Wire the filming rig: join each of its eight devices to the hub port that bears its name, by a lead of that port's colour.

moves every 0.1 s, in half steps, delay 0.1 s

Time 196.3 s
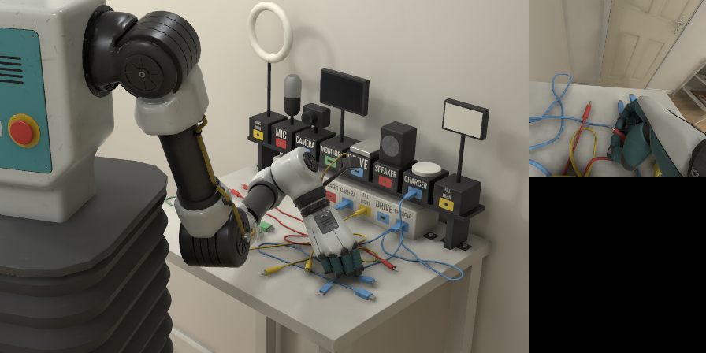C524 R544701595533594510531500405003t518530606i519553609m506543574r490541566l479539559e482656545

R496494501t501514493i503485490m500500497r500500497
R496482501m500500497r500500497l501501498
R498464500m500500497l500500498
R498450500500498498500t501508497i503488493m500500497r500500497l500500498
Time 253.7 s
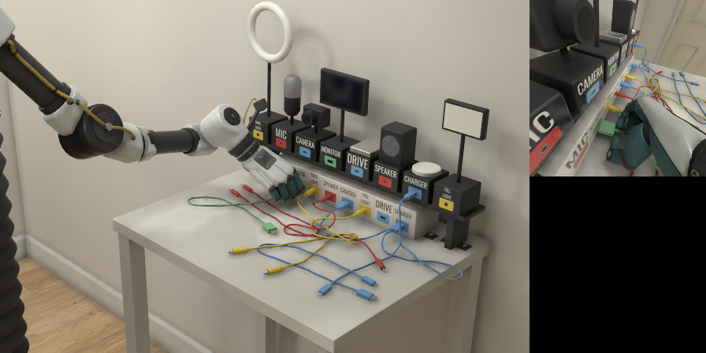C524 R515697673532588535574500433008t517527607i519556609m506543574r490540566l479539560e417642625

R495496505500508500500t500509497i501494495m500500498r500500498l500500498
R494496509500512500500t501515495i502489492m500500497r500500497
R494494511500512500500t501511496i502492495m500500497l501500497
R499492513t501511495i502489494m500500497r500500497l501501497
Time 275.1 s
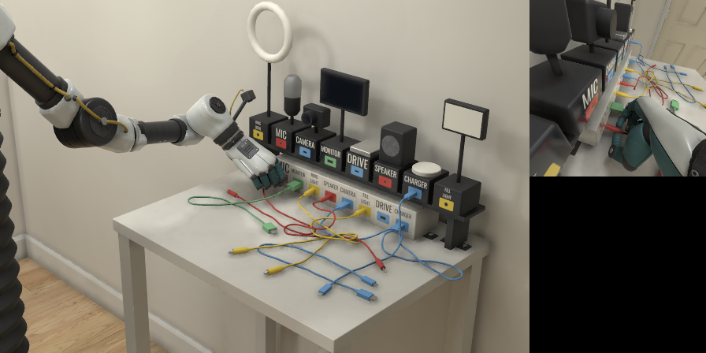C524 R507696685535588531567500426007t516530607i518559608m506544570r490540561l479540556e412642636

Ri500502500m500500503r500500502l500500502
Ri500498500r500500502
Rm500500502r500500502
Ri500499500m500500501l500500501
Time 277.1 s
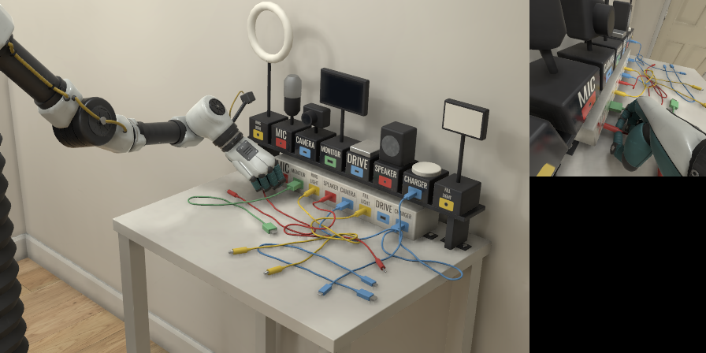C524 R507697684535588531567500425000t515536605i519553607m506543570r491540562l479540556e412642636

Rt504515492i503484490m500500497r499500497l500501498
hold
Rm500500497r500501497l500501498
R506492511
R506492509i503484490m500500497r500501498l500501498
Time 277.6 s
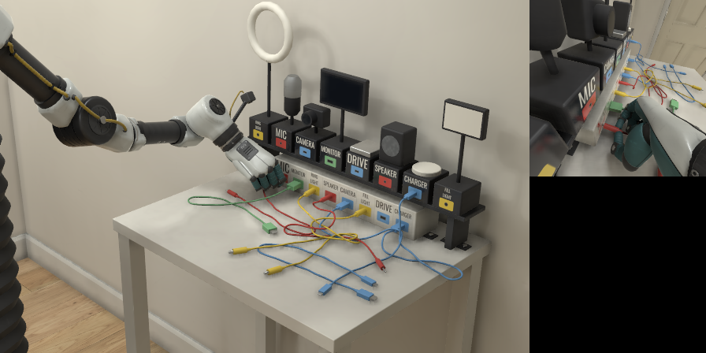C524 R507697684535588531567500425000t515536605i519553607m507544566r490541558l478541553e412641637

R509492513
R511492516
R512488520t505515492m500501499r500501499l500500499
R508486521
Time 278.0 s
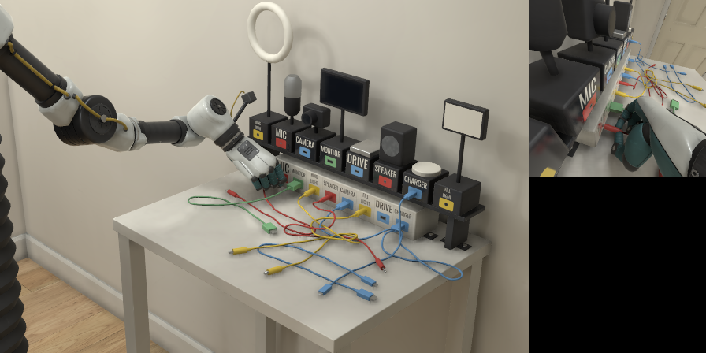C524 R507697684535588531567500425000t514536605i519553607m507544564r490541557l478542552e413641637

R508490519
R509494513
R506496511
R505492513
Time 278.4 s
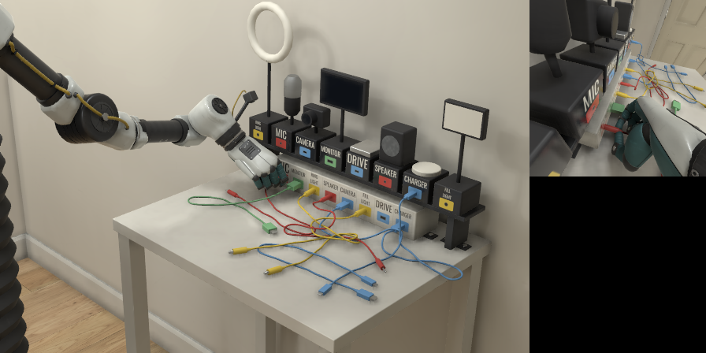C524 R508697684535588531567500426000t514536605i519553607m507545563r490542556l478541551e413640638

hold
hold
R500494508t505514493i503486491
R496494501t504506497i501496496m500499505r500499504l501498502
R491486494t504497502i499508500m500500507r500498508l501498506
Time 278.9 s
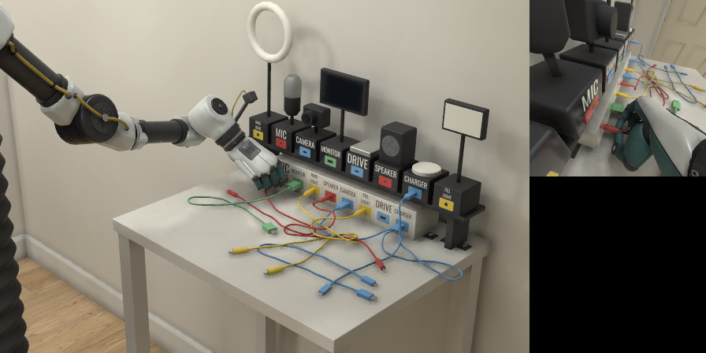C524 R508697684535588531567500426000t514536605i519553607m507544563r490542556l478541551e413640637

R483478487t503493501i499512500m500500510l500498505
R470470472498496500500t502492501i498512500m500500507l500499503
R459470459498490500500t500495501i499507501m500499504r500500502l500500502
R461472459500482500500t500499500i500502501m500500502r500500502
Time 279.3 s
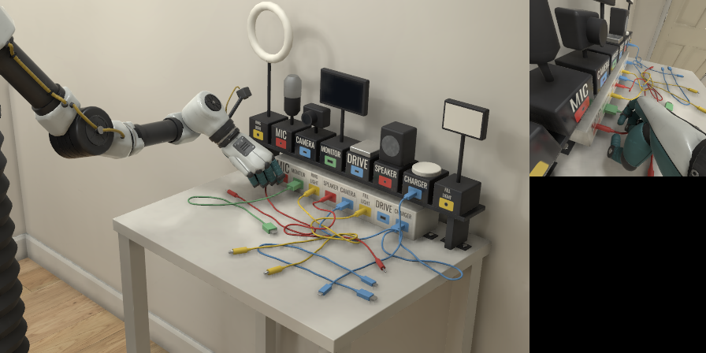C524 R503693681534588532569499427010t518529607i518565607m507544573r490540564l478539556e411645630

R469478470500472500500l501500502
R478488484498466502500i500499500
R487492495498464502500l500500502
R492494500498464500500
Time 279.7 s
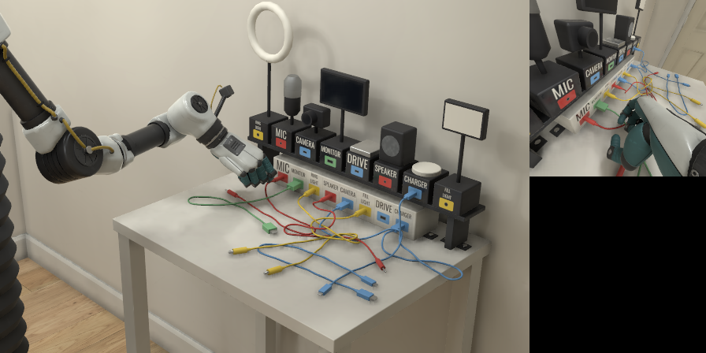C524 R498689675527589538582500443010t518529607i518565608m507544575r490540566l479539558e409649613

R492494500498464500500l500500501
R492494500498464500500
R493494497500462500500
R493496497500462500500
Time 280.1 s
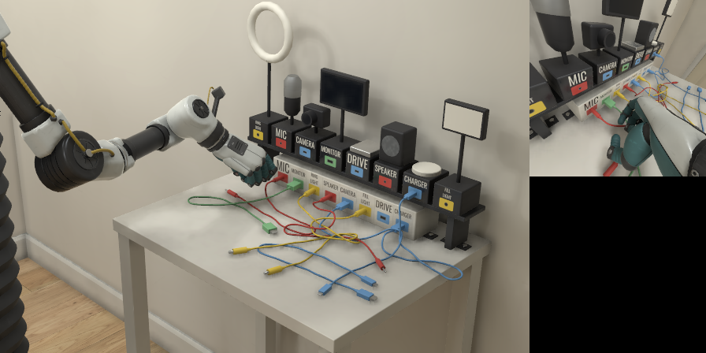C524 R496689675516589542594499467010t518529606i518565608m507544575r490540566l479539560e411648603

R493494497498464500500
R492494500498464500500
R492494500498464500500
R492496500498464500500
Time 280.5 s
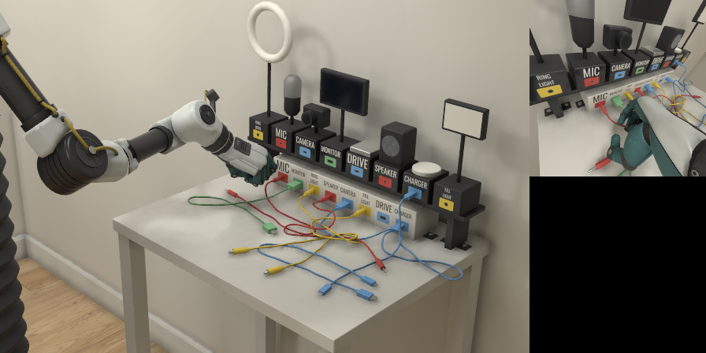C524 R494689675503590544600499494010t518529606i518565608m507544575r490540566l479539560e415644593

R494496499498464500500
R494496499498464500500
R492496500500464500500
R487498499500464500500
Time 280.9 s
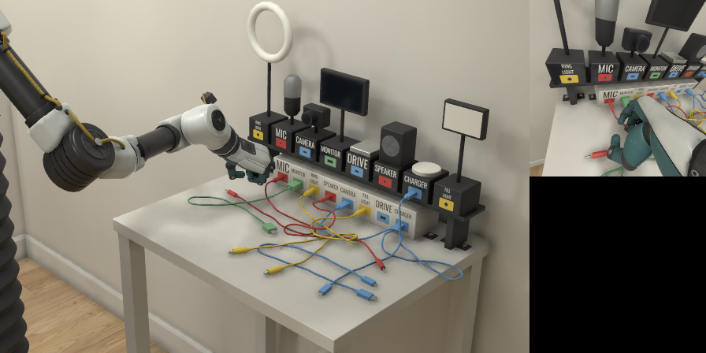C524 R493688675492591542598500520010t518529606i518565608m507544575r490540566l479539560e420639587

R485502499498466498500
R484506499498468498500
R484510499498468500500
R483510497498470500500
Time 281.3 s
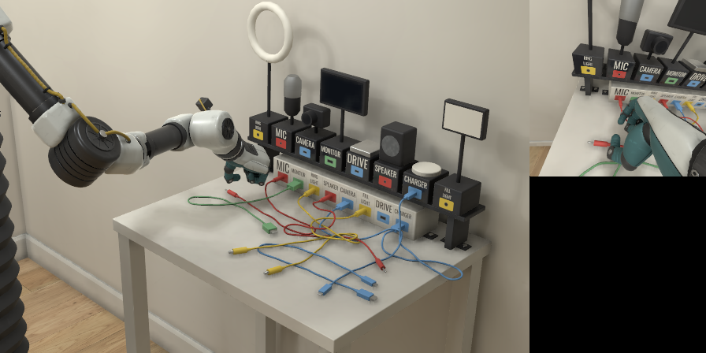C524 R489690674482591537590499544010t518529606i518565608m507544575r490540566l479539560e423635584

R484508499500472498500
R485508499500476498500
R487504499500482500500
R492500500500490500500
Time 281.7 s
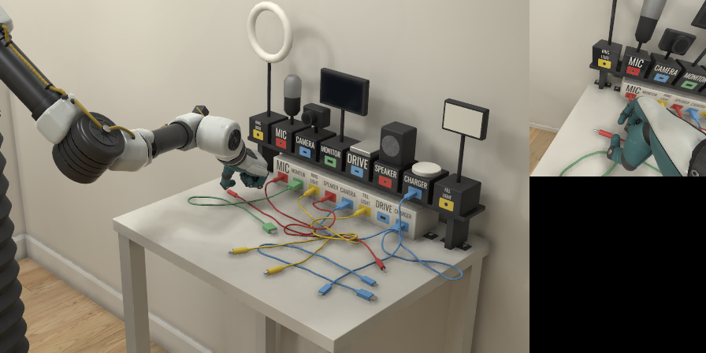C524 R486693674476591533580499560010t518529606i518565608m507544575r490540566l479539560e425633584

hold
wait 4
R498498500498500500500
hold
R498498500
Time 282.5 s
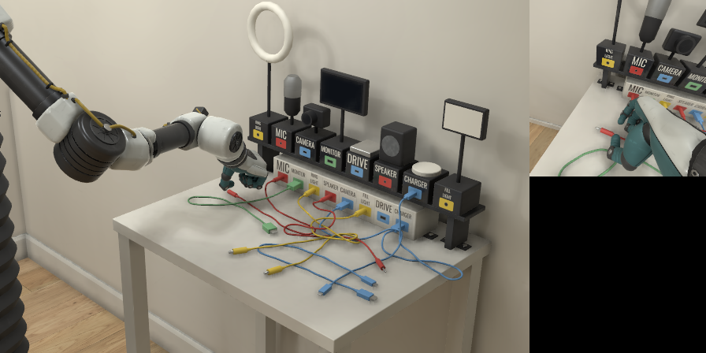C524 R486693674475591532578499563010t518529606i518565608m507544575r490540566l479539560e426633584

hold
hold
R492510510
R487524517500498500500
R487530517
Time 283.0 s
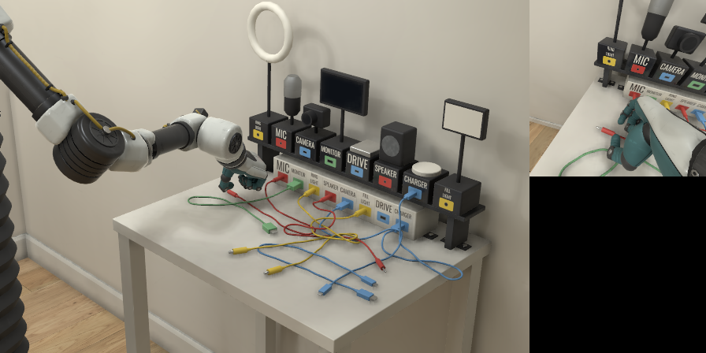C524 R485695675475591532578500563010t518529606i518565608m507544575r490540566l479539560e425634585

R492526510
R497522505
R498518500
R498508500
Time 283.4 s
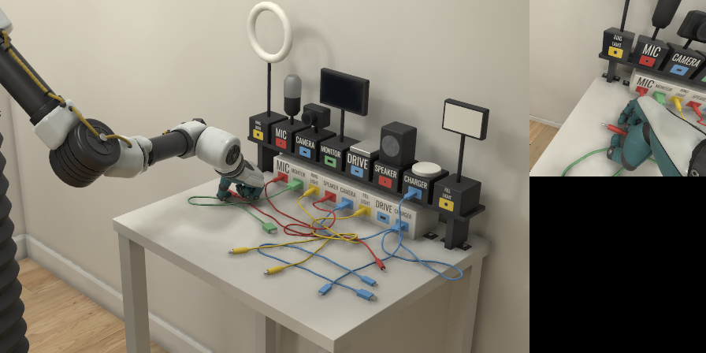C524 R484701676474591531577500563010t518529606i518565608m507544575r490540566l479539560e422638590

R496504499
hold
hold
Rt499505500i500495500
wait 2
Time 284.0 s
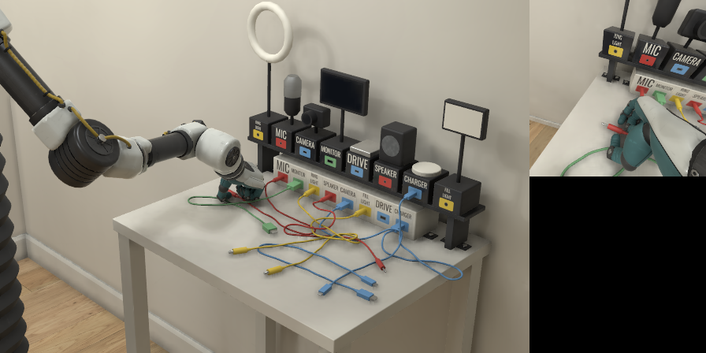C524 R484701676475591532577499563009t518530606i518564608m507544575r490540566l479539560e422639590

Ri500495500
hold
Rt499498501i500495501
Rt499496501i500496501
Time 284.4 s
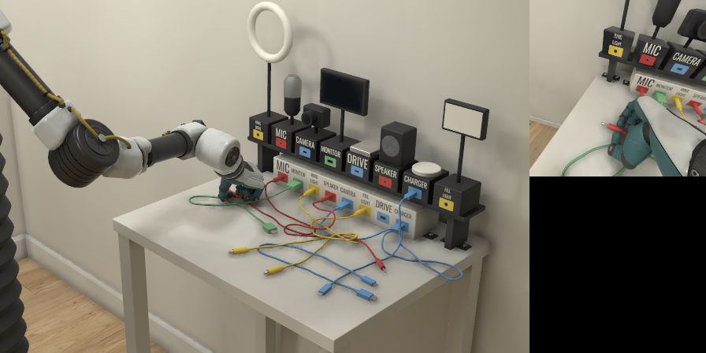C524 R484701676475591532577499563002t518534606i518558607m507544575r490540566l479539560e421639590

Ri501495500
Ri501495500
Ri500498500
Rt500504499i500496498m500500499r500500499l500500499
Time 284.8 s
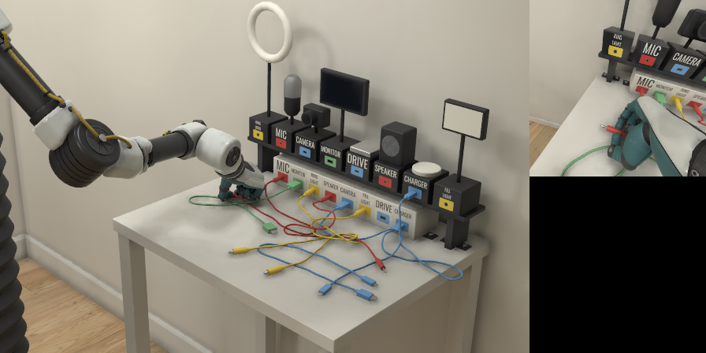C524 R484701677475591532577499563002t518532606i519553608m507544575r490540566l479539560e422639590

Rt501510496i502492494m500500497r500500497l501500497
Rt501514494i502488492
Rt501514494i502487492m500500497r500500497
R498496500m500500497r500500497l501500497
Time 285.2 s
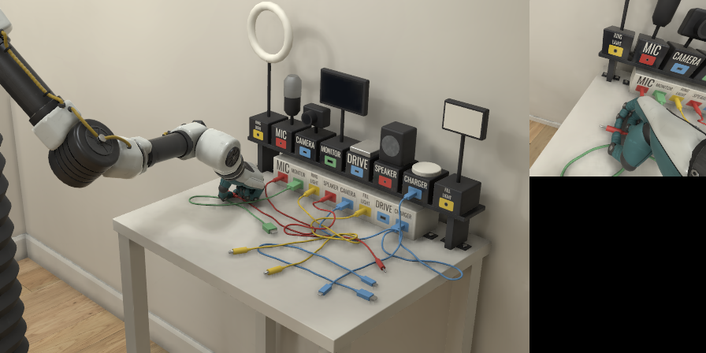C524 R484701676475591532577500563000t519534606i522554608m507544572r490540563l479539557e421639590

R498486500t501514493m500500497
R498470500500506500500i502485491m500500497r500500497
R498456500500514500500t501510495i502489493m500500497r500500497l500500498
R498452500502520502500t500506497i501492495m500500497l500500498
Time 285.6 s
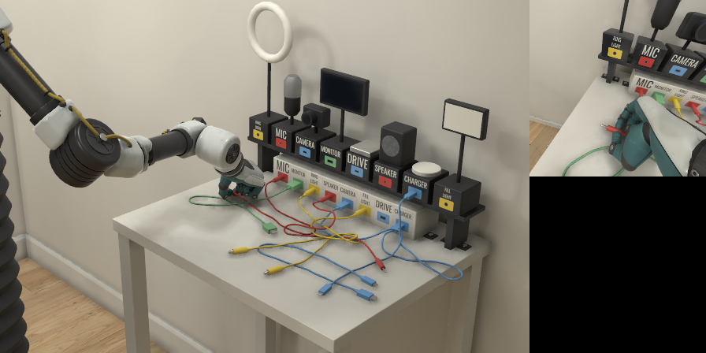C524 R484699676475591532578500562000t518535606i519553609m507544569r491540560l480539555e422638589

R500454500502526502500m500500497r499501498
R502458502502530502500m500500497r499501498l500501499
R505462503502534502500m500500497l500501499
R505464503502534502500
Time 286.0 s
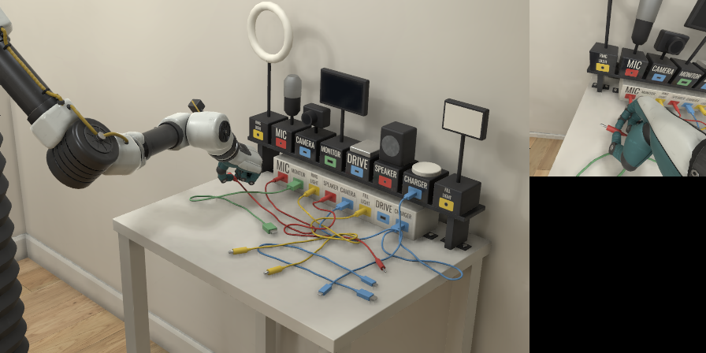C524 R485690676480591537588500547000t518534607i519553609m507544565r490540558l479539553e422636584

R505466503502534500500
R507466503502534500500m500501499r500502499l500501499
R507468503502534500500
R505472503502534502500
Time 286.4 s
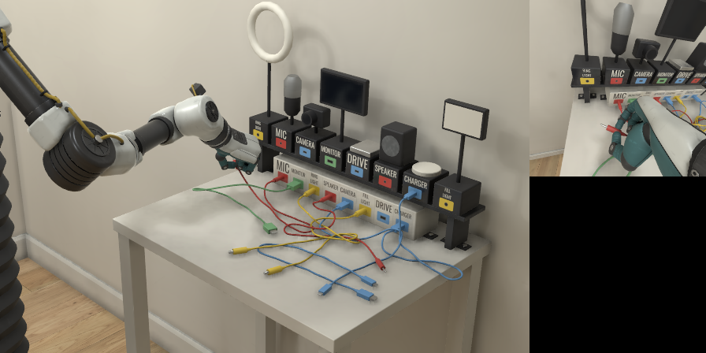C524 R487683677490590542597500523000t518534607i519553609m507544563r490541557l479540552e421637584

R505476505504534501500
R507480505502534500500
R505486505502534500500
R505490503502534500500
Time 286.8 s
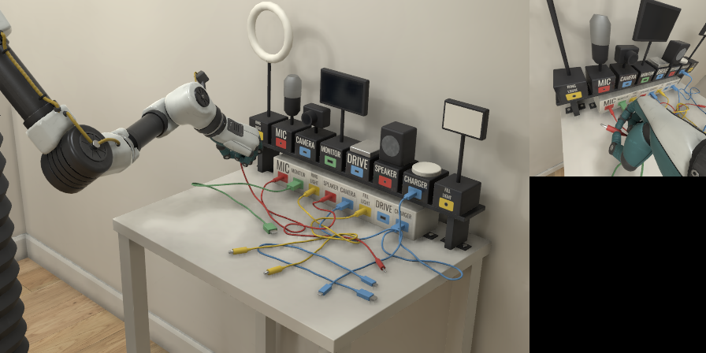C524 R489678678501589546600500498000t518534607i519553609m507545562r490542556l478541551e418641589

R507494503502534500500
R507496505502534500500
R507496505502534498500
R507496503502534498500
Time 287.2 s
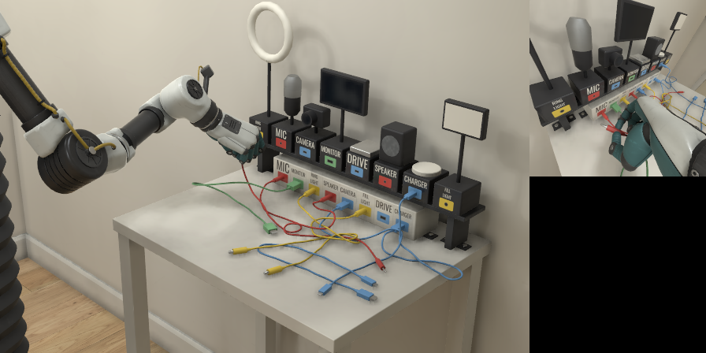C524 R491677678513588546596500473000t518534607i519553609m507545562r490542556l478541551e414646597

R507496503502534500500
R507496503502534500500
R507496503502536498500
R507496507502534498500
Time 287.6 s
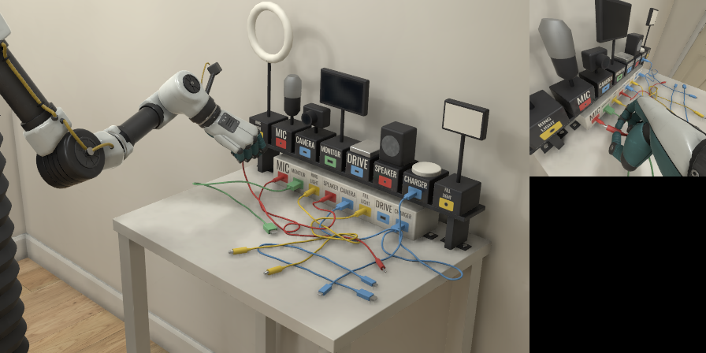C524 R494677679524587542586500450000t518534607i519553609m507545562r490542556l478541551e411648608

R510496510502532498500
R518498517500524500500
R528500529500512500500
R534500534
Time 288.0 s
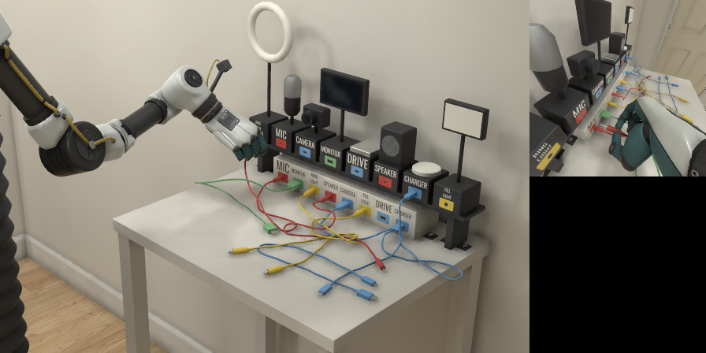C524 R497677681534587537573500431000t518534607i519553609m507545562r490542556l478541551e410648620

R529498531500502498500t501507496r500501500l500501500
R519496521t501509495i502491494
R506496511t500507497i501493496
hold
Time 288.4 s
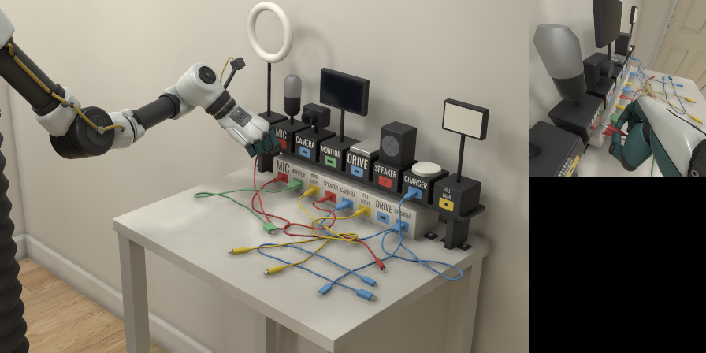C524 R503677687536587535571500430000t518534606i519553609m507545562r490543556l478542551e412644630

hold
hold
hold
R498494498
hold
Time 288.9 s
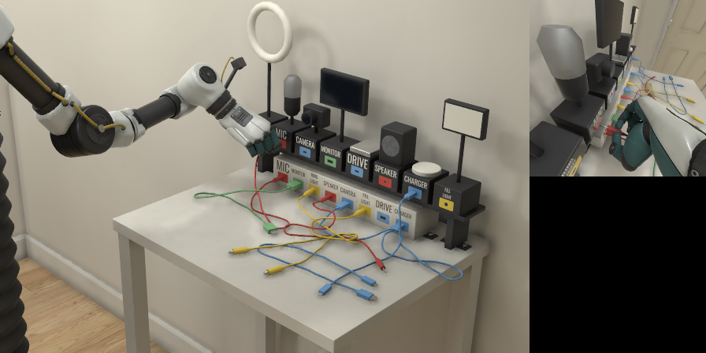C524 R504677687536586535571499430000t517534607i519553609m507545562r490543556l478542551e412644630

R498494498
hold
hold
R502498498497502505500
R505500497494504509500
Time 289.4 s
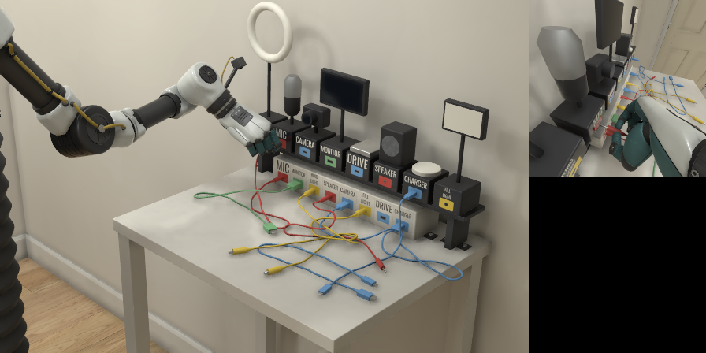C524 R504677687535587535571500430000t517534607i519553609m507545562r490543556l478542551e412644630

R508498500
R507496505
R503494505
R503490505500500500500
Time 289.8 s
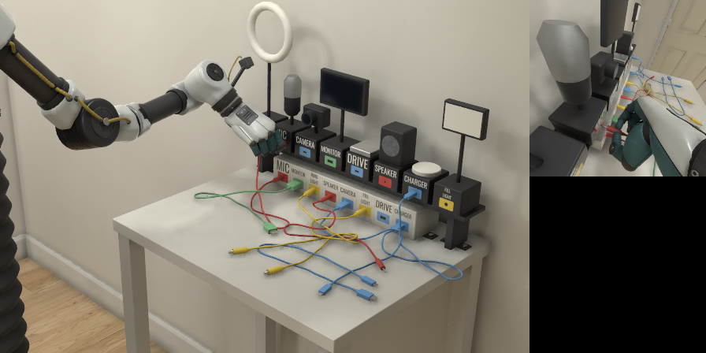C524 R506678688532589532570501429000t517534607i519553609m507545562r490543556l478542551e414641634

R501492504
Rt501507496i502492495
Rt502509495i502491494
Rt502510494i502489493
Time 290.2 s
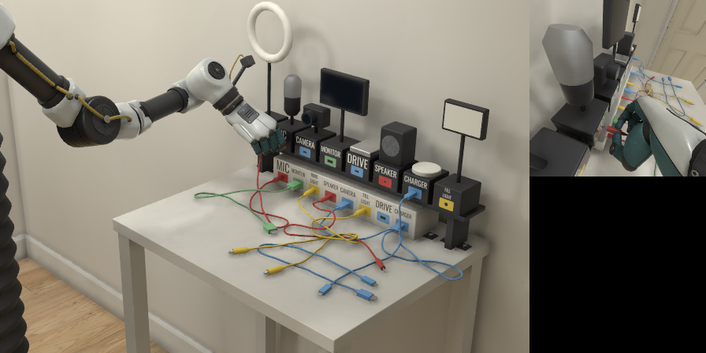C524 R506677688532589532570501429000t517534607i519553609m507545562r490543556l478542551e414641635

Rt502512494i502488492
R498494502t502513493i501487491
Rt503517489i503483487m500500501
R499490506500500500500t504525483i506477480
